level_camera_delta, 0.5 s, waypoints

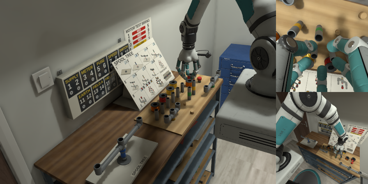R 205 602 1171, -1 100 -1, -97 -1 -26, 37, tips 0 -27 146, 25 -8 147, 15 22 147, -15 21 147, -25 -8 147. Base. Camera 767, -5 50 86, 100 10 0

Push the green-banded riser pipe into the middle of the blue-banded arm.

R506500508501500499499t500500500i500500500m500500500r500500500l500500500 B500500500
